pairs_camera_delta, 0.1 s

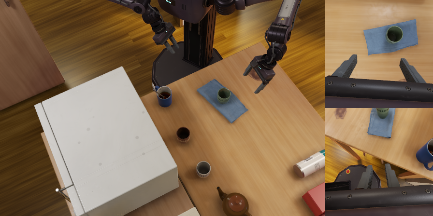R 59 -292 1793, 54 66 53, -57 74 -34, 26. L 406 -117 1651, -31 57 77, -39 -81 44, 94. Camera 2353, -6 -46 -89

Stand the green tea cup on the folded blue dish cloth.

done
